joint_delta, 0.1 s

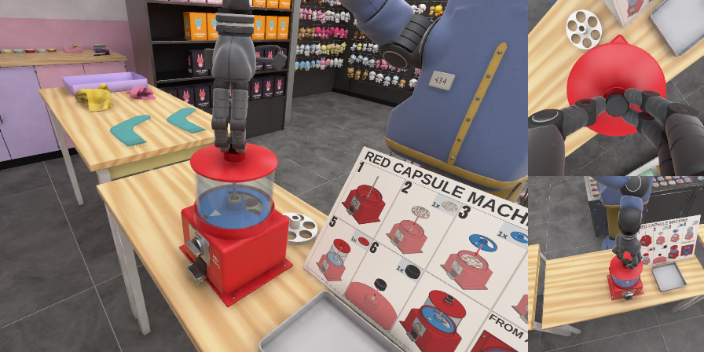R joints 129 21 -123 100 -67 31 111, 781 -83 1037, 1 0 -100, 61 80 1, 21, tips 0 -24 175, 15 20 177, -15 19 177. Torso joints 581. Camera 1028 379 1243, -50 -72 -48, -84 55 4

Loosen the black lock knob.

R521487467503533518251485t500527487i500476490m500477490
